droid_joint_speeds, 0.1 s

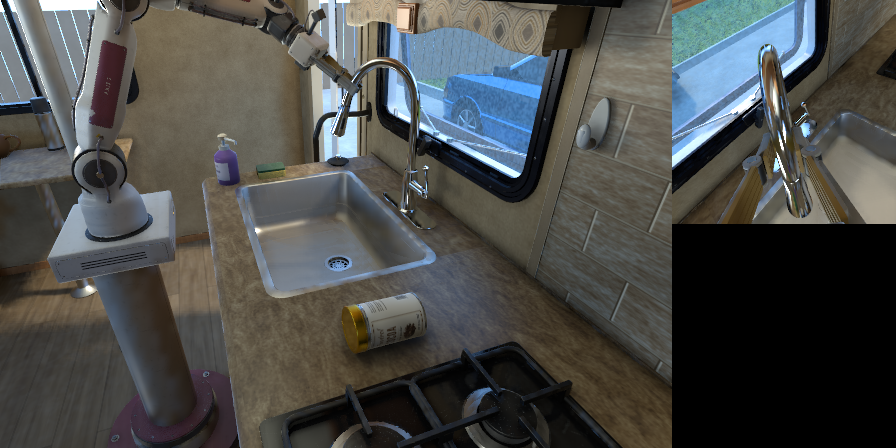R joints -8 16 89 -53 47 -105, 670 -72 507, 62 -50 -60, -63 -78 0, 23. Camera 272 -1088 713, 28 82 -49, 94 -33 -2

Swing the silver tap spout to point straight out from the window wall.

[0.01, -0.02, 0.04, -0.01, -0.02, 0.01, 0.86]
